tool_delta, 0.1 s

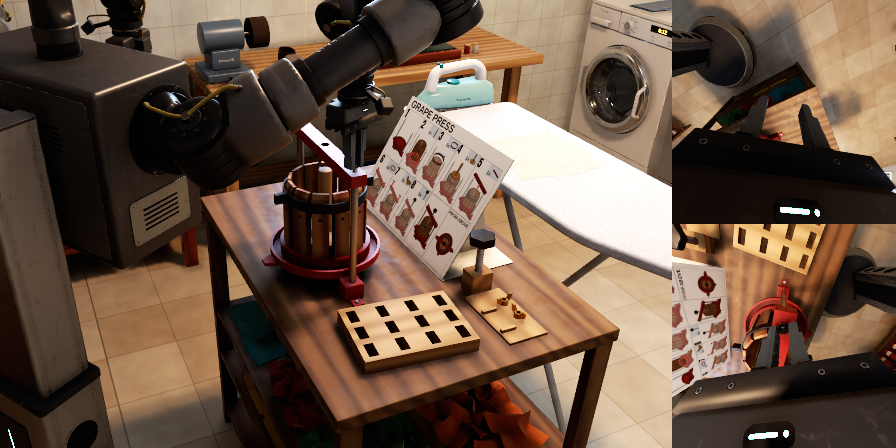R 39 565 1224, 0 100 -1, -66 0 -75, 14. L -446 534 1536, 0 100 0, 28 0 96, 44. Base. Camera 1681, 0 50 87, 100 -1 0

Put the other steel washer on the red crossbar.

R500500504500500500497 L500500500500500500500 B500500500
